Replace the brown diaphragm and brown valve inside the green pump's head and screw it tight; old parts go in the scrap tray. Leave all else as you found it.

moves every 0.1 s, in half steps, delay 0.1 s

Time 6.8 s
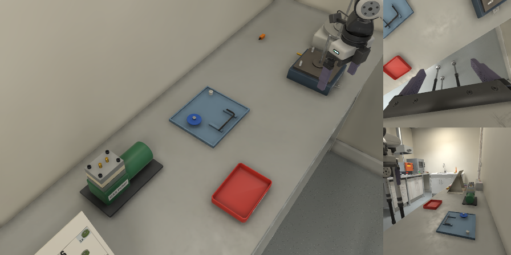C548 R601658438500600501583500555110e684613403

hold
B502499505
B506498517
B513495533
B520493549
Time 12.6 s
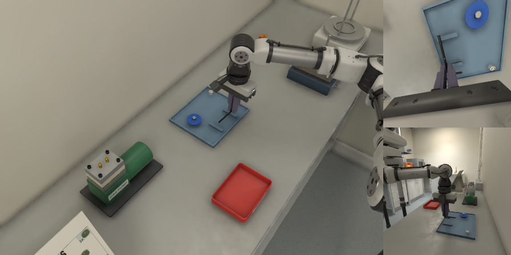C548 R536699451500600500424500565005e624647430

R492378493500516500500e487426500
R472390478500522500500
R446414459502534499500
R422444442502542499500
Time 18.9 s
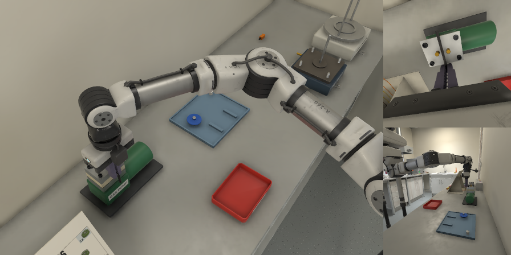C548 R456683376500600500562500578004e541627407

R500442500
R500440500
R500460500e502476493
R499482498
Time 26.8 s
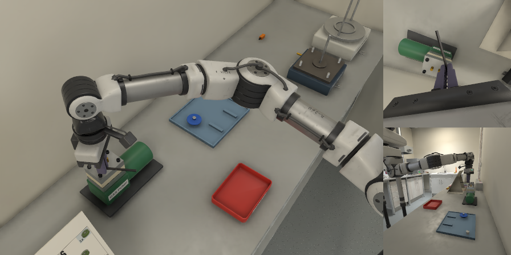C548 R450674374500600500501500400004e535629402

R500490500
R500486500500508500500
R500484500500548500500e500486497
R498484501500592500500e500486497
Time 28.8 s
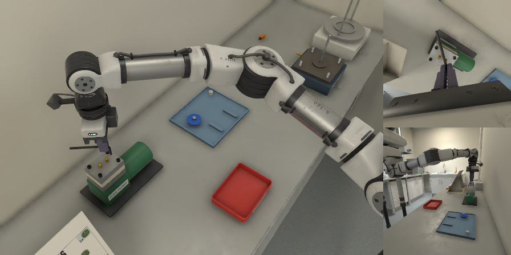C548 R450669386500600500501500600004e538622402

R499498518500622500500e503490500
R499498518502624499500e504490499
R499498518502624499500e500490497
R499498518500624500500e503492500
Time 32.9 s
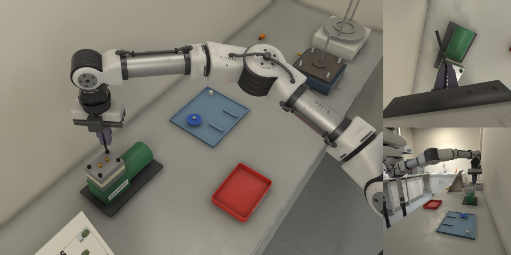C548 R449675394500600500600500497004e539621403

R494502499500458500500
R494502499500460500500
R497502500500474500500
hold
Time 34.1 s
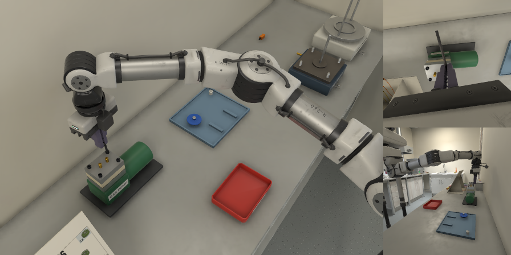C548 R446674393500600500541500591004e536624401

R498500488498380501500e498508501
R501500489498380501500e500506503
R504502489498380501500e502504506
R505502491498380501500e503508507
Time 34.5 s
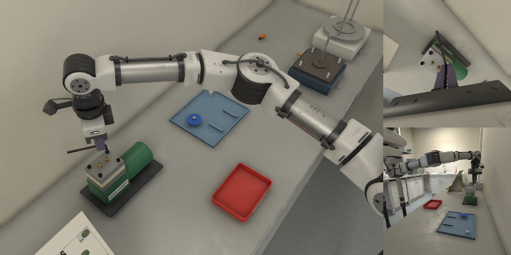C548 R446674390500600500460500592004e535625400

R507502492498380501500e508506509
R508502494498380501500e506508511
R509502495500380500500e508504509
R512502498500380500500e509504511
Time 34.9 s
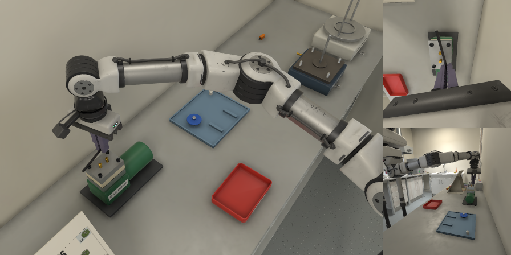C548 R448674389500600500405500532004e537626402

R511502501498380501500e511506514
R511502504497380500500e510508512
R509502505499380498500e506506508
R508502507500380500500e506504508
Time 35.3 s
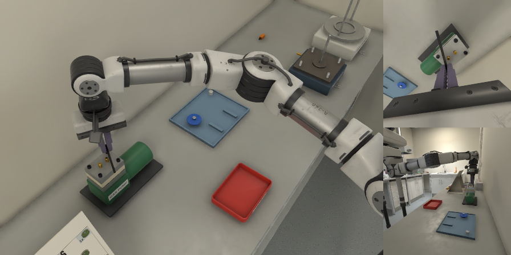C548 R450674389500600500412500452004e538627404

R508502509498380501500e509508511
R504502512498378501500e508506509
R502500512498386501500e505506506
R501498507500426500500e501502502
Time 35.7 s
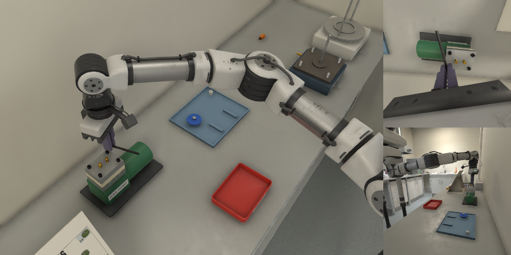C548 R452674391500600500477500403004e540629406

R500494503500470500500
R500490500
R499484498500508500500
R499484498500546500500
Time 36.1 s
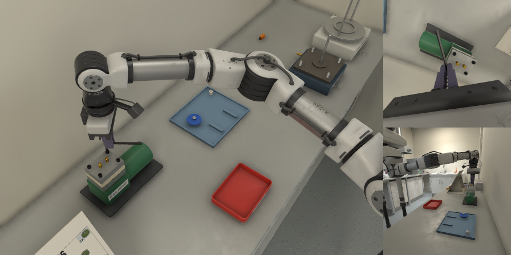C548 R452673391500600500499500400004e540629406

R497486500502588499500e501488494
R496488498502614499500e499484493
R493492495502618499500e494486489
R492494493501620502500e491492492
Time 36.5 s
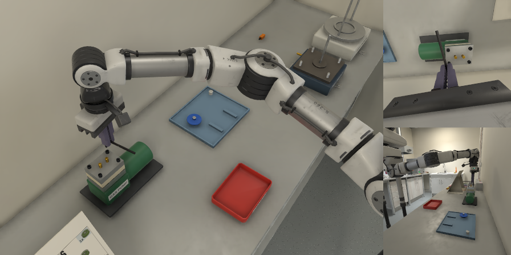C548 R451670391500600500443500418004e539626405

R491498495503620500500e492494491
R491498492502620499500e490494488
R490500490500618500500e490492488
R490500490500620500500e491494489
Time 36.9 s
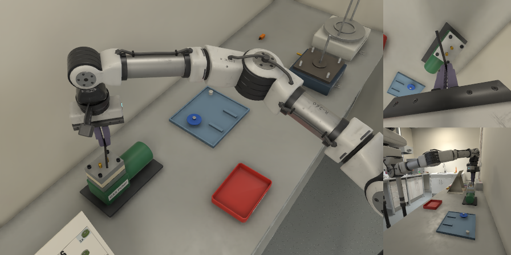C548 R449670390500600500401500487004e538625403

R489498493500620500500e490490488
R489498493502620499500
R488498492503620500500
R490498490501620502500e492496491
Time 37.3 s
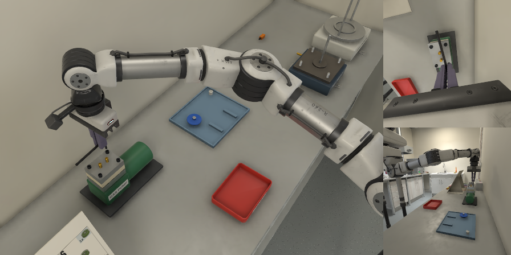C548 R447669388500600500424500564004e536623401

R489498493500620500500e493492488
R491498492500618500500e492490486
R490498490500618500500e489492486
R489498493501620502500e491494489
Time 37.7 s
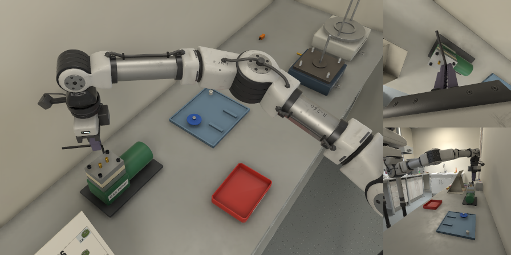C548 R445669386500600500496500600004e534622398

R489498493500620500500e489494486
R490500490500620500500e492494486
R488498492502620499500e491494482
R489498493502620499500e492494483
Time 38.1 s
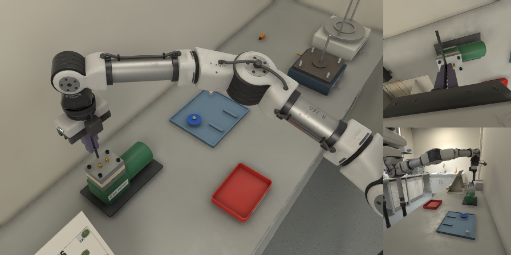C548 R443669385500600500571501570004e532621395

R489498493500620500500e490494485
R489500493501620502500e493494488
R491498492501612502500e491494489
R495498494502572499500e494496489
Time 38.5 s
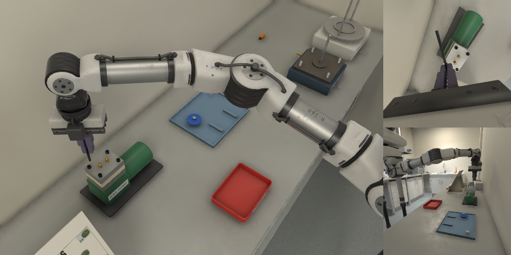C548 R441669383500600500600500495004e531620392

R497500497500530500500
R500500500500506500500
hold
hold
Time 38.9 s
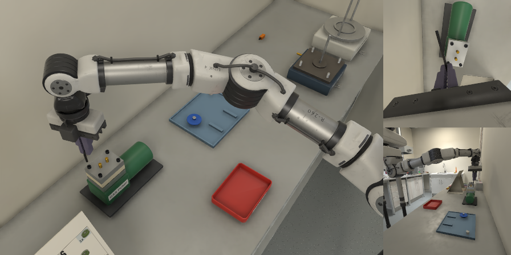C548 R440669383500600500596500473004e530619391

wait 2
R500508500
R502516499
R502522499
R500520500
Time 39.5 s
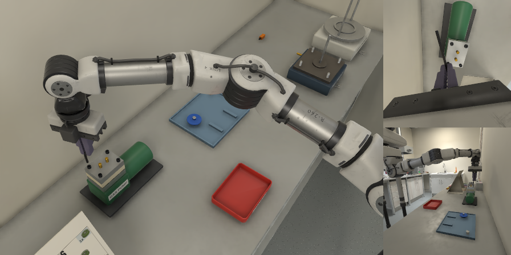C548 R440670382500600500596500473004e530620391

R500514500
R500510500500502500500
R502508499
R500506497500500500500
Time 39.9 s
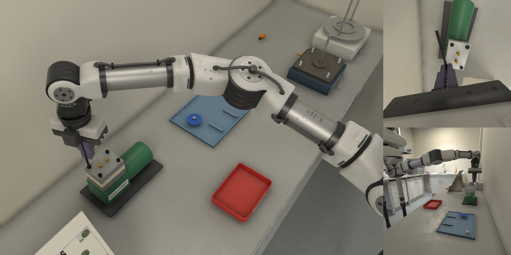C548 R440673382500600500596500472004e530621392

R500504497
R503502497
R504502499
R504502502
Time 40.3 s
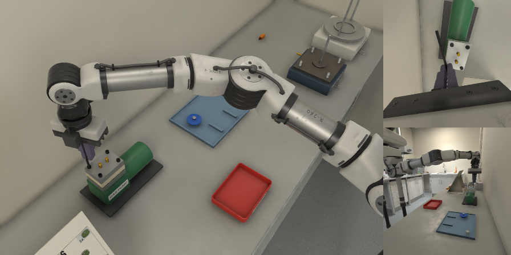C548 R441674382499600500596501472004e530621393

R501502504
R499502506
R497502503
R496502501
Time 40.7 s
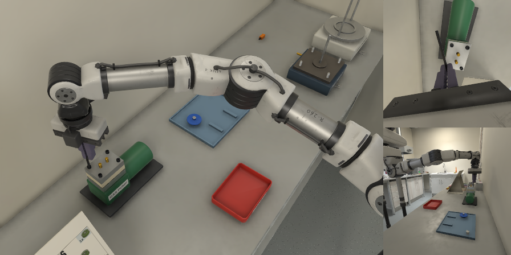C548 R441674383499600499596500473004e530622393

hold
R497502497
hold
R499504496
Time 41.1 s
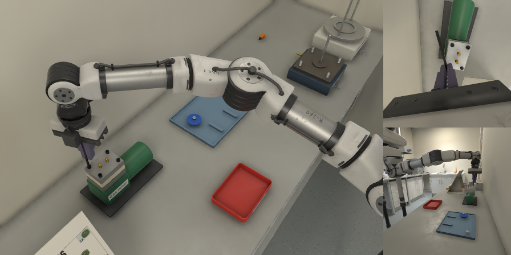C548 R440674383500600500596500472004e530622392

R502504499500498500500
R501506502500494500500
R498506501500484500500
R498506501500472500500
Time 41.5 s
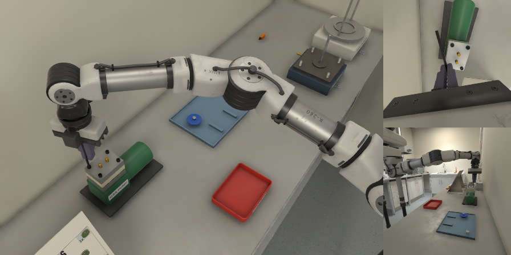C548 R440674383500600500597500474004e530622392

R497506500500466500500
R497502500500464500500e497500497
R497500500500462500500
R496500501499460498500
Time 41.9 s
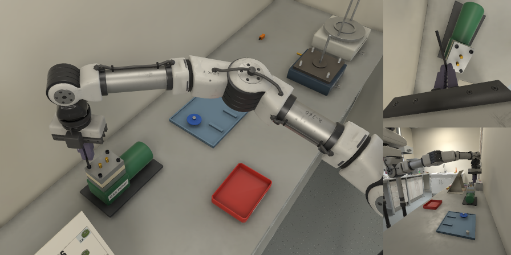C548 R440675383499600500600501495004e530623392

R496500501499458498500
R497500500500460500500
R497500500500472500500
hold
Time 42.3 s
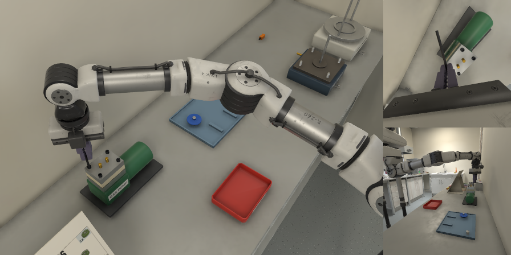C548 R439675383500600500597500522004e529624391

hold
hold
R497500500500472500500e499496496
R495500497500440500500
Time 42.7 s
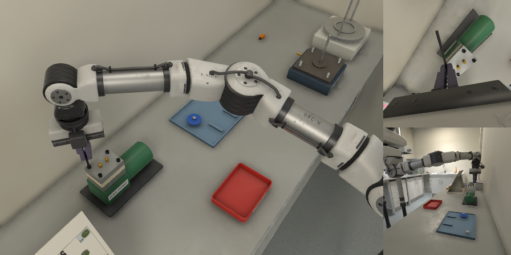C548 R439675383500600500596500528004e529624391

R492500496500408500500
R491500492500390500500e493506488
R492500491497382500500e493504488
R494500489497380500500e495506491
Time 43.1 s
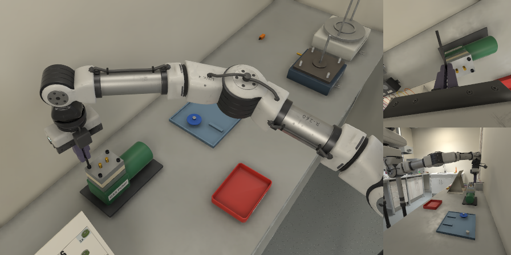C548 R437675382500600500567500574004e527625389

R496500488500380500500e495506494
R498500488500380500500e500504497
R501500489498380501500e500500503
R504500489497380500500e501500504
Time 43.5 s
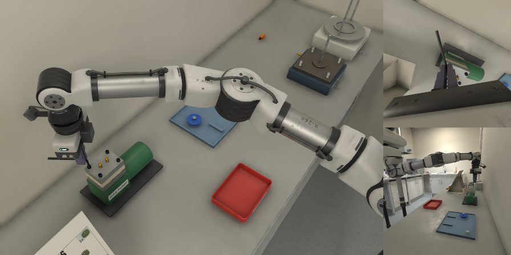C548 R437674379500600501490499600004e526626387

R505500491498380501500e502504509
R508500491500380500500e502504509
R509500492500380500500e507504512
R509500495500380500500e507502512
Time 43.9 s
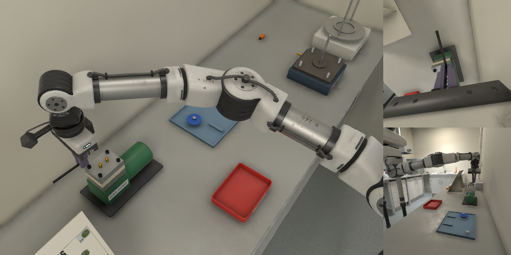C548 R438674377500600500420500560004e527626389

R512500498497380500500e510502515
R511500501497380500500e510502515
R510500502498378501500e511506517
R509500505500380500500e507504512
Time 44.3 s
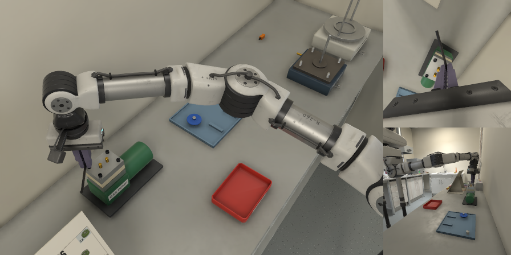C548 R440674377500600500402500481004e529626392

R508502507500380500500e506504511
R508502509500380500500e506504511
R506502511498378501500e507502512
R503500510497386500500
